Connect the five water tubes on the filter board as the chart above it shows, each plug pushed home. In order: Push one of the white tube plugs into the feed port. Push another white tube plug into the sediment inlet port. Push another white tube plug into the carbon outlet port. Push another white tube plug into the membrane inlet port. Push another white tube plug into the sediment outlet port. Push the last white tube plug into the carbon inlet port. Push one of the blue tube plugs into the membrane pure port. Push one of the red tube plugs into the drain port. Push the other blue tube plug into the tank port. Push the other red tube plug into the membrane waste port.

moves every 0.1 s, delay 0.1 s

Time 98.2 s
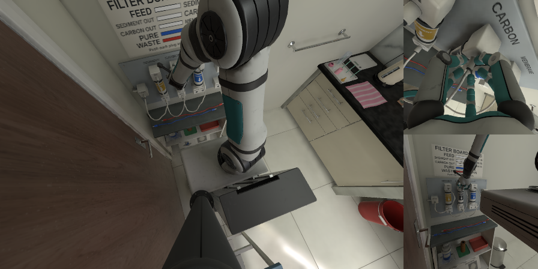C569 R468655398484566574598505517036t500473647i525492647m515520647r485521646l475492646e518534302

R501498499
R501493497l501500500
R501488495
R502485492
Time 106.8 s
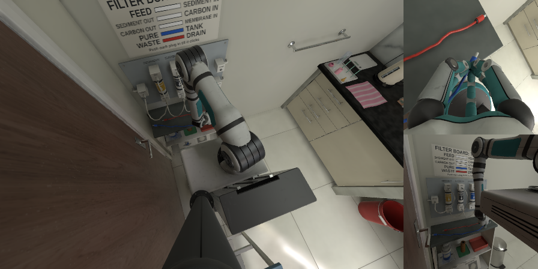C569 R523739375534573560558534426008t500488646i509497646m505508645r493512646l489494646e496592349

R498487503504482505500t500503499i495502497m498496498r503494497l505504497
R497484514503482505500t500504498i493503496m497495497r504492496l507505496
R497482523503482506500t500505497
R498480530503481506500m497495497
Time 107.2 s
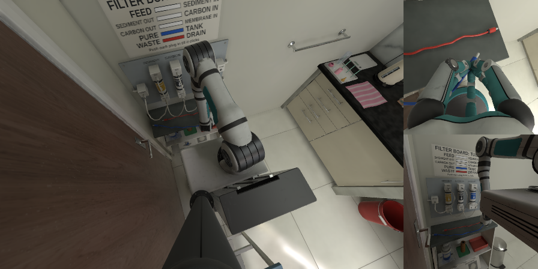C569 R521733378512571569572542445008t500488646i509497646m505509646r493512647l489494646e508587353

R498479532502481506500i493502496
R497478530502481506500
R497478526502481505500t500499500i499500500m501499500r500497499l501502499
R497479522501481505500t500504498i493502496m497495497r504492496l507504496
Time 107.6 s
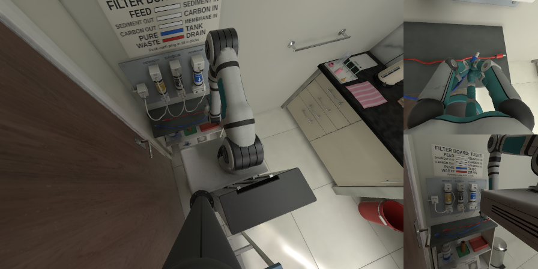C569 R517724391486569571580550468008t500488646i509497646m505509645r493512647l489494646e527578354

R496479518501481506500
R496479514501481505500
R496480511501482505500l507505496
R496481509500483505500m497495497
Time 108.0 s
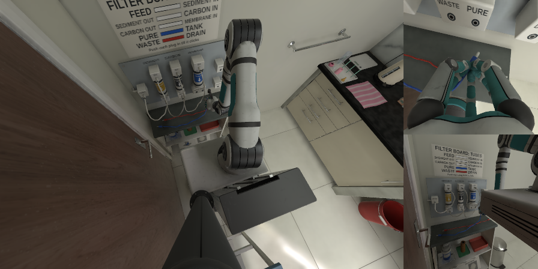C569 R514715398462566565582556491008t500488646i509497646m505508645r493512647l489494646e539572352

R497485507500487504500
R499491505500492502500
R500496502
hold
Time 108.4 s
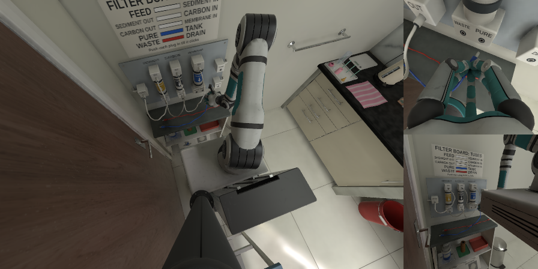C569 R512711400450564558580560503008t500488646i509497646m505508645r493512647l489494646e543569350

hold
hold
R501499499500499500500
hold
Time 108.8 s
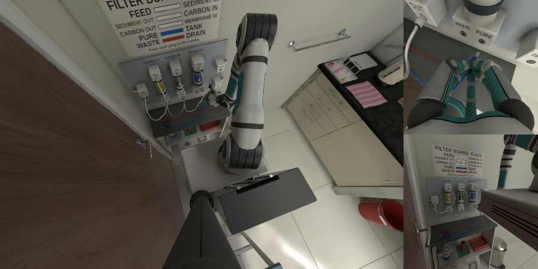C569 R512710400449564557580560504008t500488646i509497646m505508645r493512647l489494646e544569350

hold
R498497505
R495495510499500500500
R494495512499499499500
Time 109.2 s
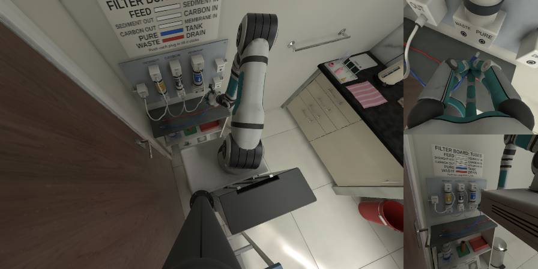C569 R512710401449564557580560504008t500488646i509497646m505508645r493512647l489494646e543569350

R495496511499499499500
R497499508499499500500
R498502506
R498504505
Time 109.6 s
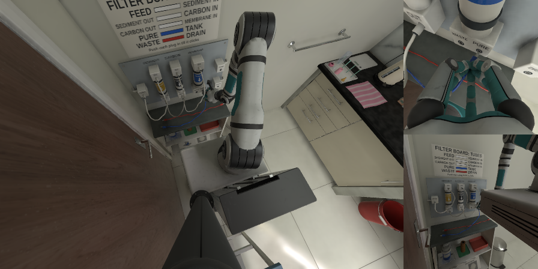C569 R510709406449566555580559504008t500488646i509497646m505508645r493512647l489494646e541569350

R498503504
R499502502
R500500502
R500499502502501501500
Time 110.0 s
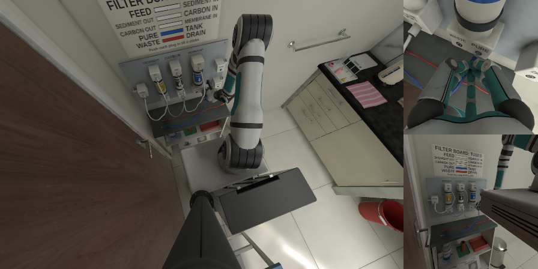C569 R509711408449566555580559504008t500488646i509497646m505508645r493512647l489494646e541570351

R501498503503501501500
R501498505504502501500
R500497506504502501500
R499497507503501501500
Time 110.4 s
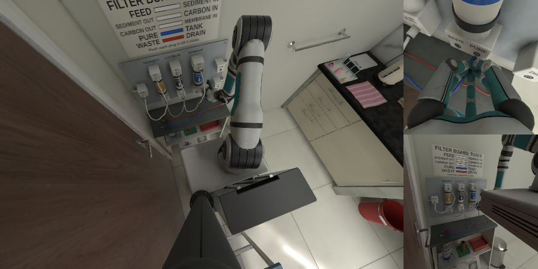C569 R509710409449563558580560505008t500488646i509497646m505508645r492512647l489494647e541571352

R499498507503501501500
R499498508503501501500
R498497510503501501500r505492495
R497497512503501501500
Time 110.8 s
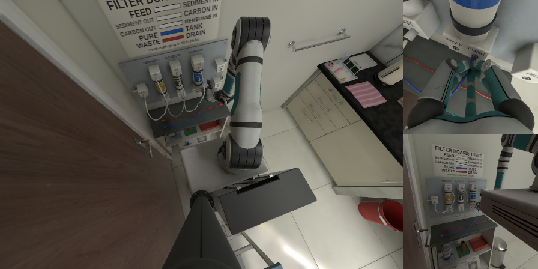C569 R509710411449561560579561506008t500488646i509497646m504508645r492513647l488494647e541572353

R497497513
R498497512
R499497510
R499497509
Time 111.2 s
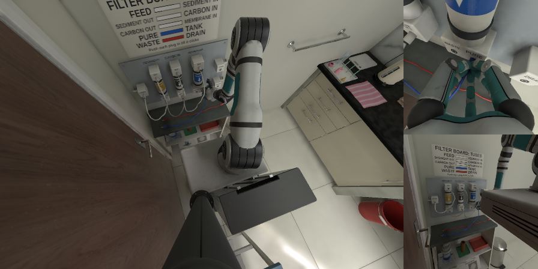C569 R508710413449560561579561506009t500489646i509497646m504508645r490513647l488494647e540572353

hold
R499498505
R500500500
R500501497501500500500
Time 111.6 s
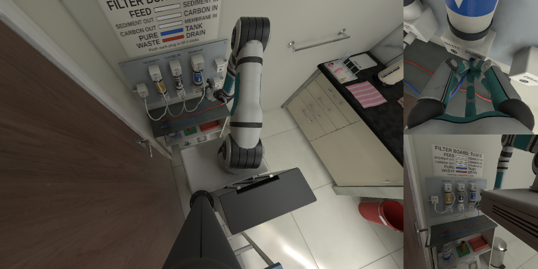C569 R508709413449560561579561506009t500489646i509497646m503508645r490513647l487494647e540572353

R501501496499500499500
R501500496
R501500497500500500500m498495497
hold
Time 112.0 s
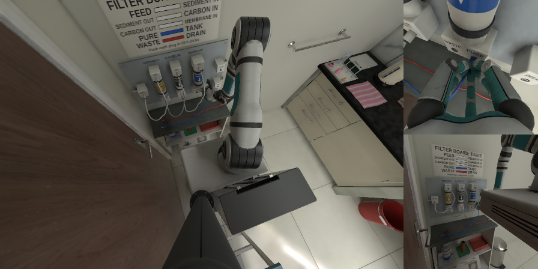C569 R509710411449561561579561506007t500489646i509497646m504508645r493512647l489494646e541572352

hold
Rt500505497i492503495m497494496r505491494l508505494
Rt500506497i491503495m496493496r506490494l510506494
Rt500507496i489504494m496492495r507489493l511506493
Rt500508496i488504493m495491494r507488492l512507492
